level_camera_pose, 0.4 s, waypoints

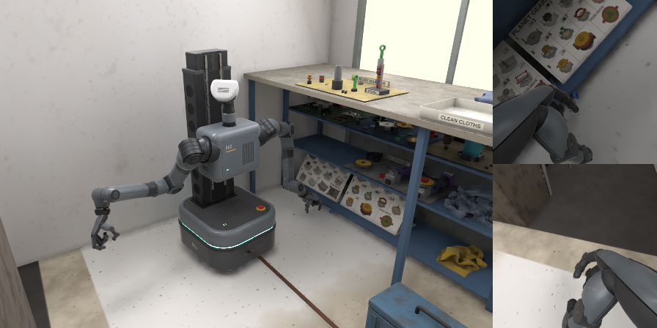R -609 959 1338, 60 77 -22, -76 46 -46, 22, tips 17 19 107, 26 73 109, 6 44 75, -13 40 66. L 398 1186 1995, 7 99 12, -93 11 -36, 43, tips 17 -5 124, 27 -85 125, 6 -44 75, -13 -41 67. Base. Camera 1242, -1 40 92, 100 2 0
R348740584560577478424546454022t500500500i500500500m500500500r500500500 L600796749507599512407511464043t500500500i500500500m500500500r500500500 B500500500

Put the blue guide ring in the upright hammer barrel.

R348740584560577478424546454023t500499500 L604797749518596523403521490021t500485500i499513500m500499500
